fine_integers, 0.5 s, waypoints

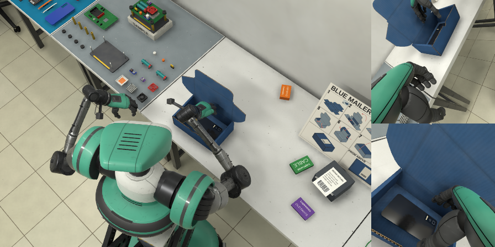R 465 -12 116, 0 -1 -100, 99 -17 0, 85, tips 15 -3 125, 21 96 127, 4 97 125, -13 97 121, -27 95 107. L 325 298 126, 0 0 -100, -65 76 0, 50, tips 15 -14 125, 21 -79 126, 4 -79 125, -13 -80 121, -28 -82 109. Base. Camera -309 -478 1699, 40 28 -87, 47 -88 -7
46463,-1210,11559,24003,20195,-133,8464,1507,-344,12471,2058,9552,12716,428,9688,12546,-1283,9717,12147,-2687,9513,10686,32498,29801,12581,10850,-29468,39,4975,1491,-1433,12456,2098,-7894,12553,379,-7923,12524,-1262,-7988,12137,-2758,-8223,10890,0,0,0

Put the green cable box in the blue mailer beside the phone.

41893,-15946,11878,16221,25800,-1033,7862,1480,2,12474,2057,9566,12598,414,9357,12550,-1288,9445,12147,-2727,9441,10691,32483,29693,12643,10854,-29479,11,4904,1483,-1444,12456,2091,-7848,12467,385,-7908,12447,-1259,-7992,12133,-2759,-8250,10883,3,7,1
